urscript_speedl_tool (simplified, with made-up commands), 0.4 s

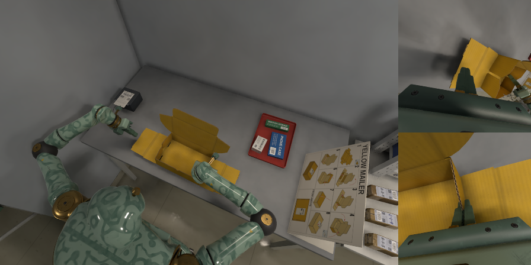R -1 999 379, 8 90 43, 89 12 -43, 2. L -381 932 551, 47 88 -3, 86 -46 -21, 0. Base. Camera 1029, -3 86 51, 100 4 0

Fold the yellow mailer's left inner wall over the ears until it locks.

right: speedl(in_tool([-0.001, 0.001, -0.001, 0.02, 0.00, 0.01]), a=5)
right: rq_move(254)
left: speedl(in_tool([0.003, -0.096, 0.079, -0.21, -0.01, 0.43]), a=5)
left: rq_move(255)
set_base([0.000, 0.000, 0.000])
